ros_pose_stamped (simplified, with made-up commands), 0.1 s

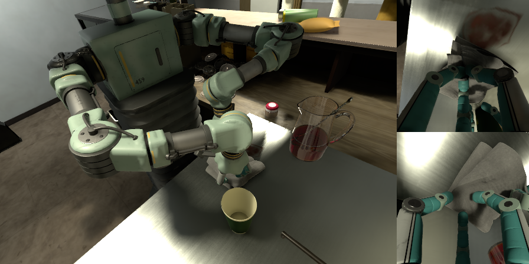R 476 24 975, -21 8 -97, -21 97 13, 35, tips 0 -26 147, 22 13 147, -22 13 147. L 390 104 970, 12 1 -99, 45 89 6, 2, tips 0 12 144, 1 0 144, -13 -6 144. Camera 769 -218 1519, -65 35 -68, 59 79 -15
right_pose: {position: {x: 0.4758, y: 0.0241, z: 0.9748}, orientation: {x: 0.114, y: -0.987, z: -0.053, w: 0.099}}
right_gripper: {position: 0.0347}
right_thumb: {thumb_x: 0.0000, thumb_y: -0.0255, thumb_z: 0.1466}
right_index: {index_x: 0.0221, index_y: 0.0127, index_z: 0.1468}
right_middle: {middle_x: -0.0217, middle_y: 0.0127, middle_z: 0.1467}
left_pose: {position: {x: 0.3901, y: 0.1039, z: 0.9698}, orientation: {x: 0.234, y: 0.970, z: 0.018, w: 0.058}}
left_gripper: {position: 0.0023}
left_thumb: {thumb_x: 0.0000, thumb_y: 0.0119, thumb_z: 0.1435}
left_index: {index_x: 0.0015, index_y: -0.0004, index_z: 0.1440}
left_middle: {middle_x: -0.0128, middle_y: -0.0057, middle_z: 0.1439}

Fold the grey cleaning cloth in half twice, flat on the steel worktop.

right_pose: {position: {x: 0.4551, y: -0.0145, z: 0.9853}, orientation: {x: 0.096, y: -0.992, z: -0.062, w: 0.049}}
right_gripper: {position: 0.0438}
right_thumb: {thumb_x: 0.0000, thumb_y: -0.0298, thumb_z: 0.1469}
right_index: {index_x: 0.0263, index_y: 0.0147, index_z: 0.1463}
right_middle: {middle_x: -0.0264, middle_y: 0.0148, middle_z: 0.1471}
left_pose: {position: {x: 0.3899, y: 0.1034, z: 0.9698}, orientation: {x: 0.234, y: 0.970, z: 0.018, w: 0.058}}
left_gripper: {position: 0.0214}
left_thumb: {thumb_x: 0.0000, thumb_y: -0.0080, thumb_z: 0.1314}
left_index: {index_x: -0.0260, index_y: 0.0148, index_z: 0.1178}
left_middle: {middle_x: 0.0151, middle_y: 0.0089, middle_z: 0.1226}
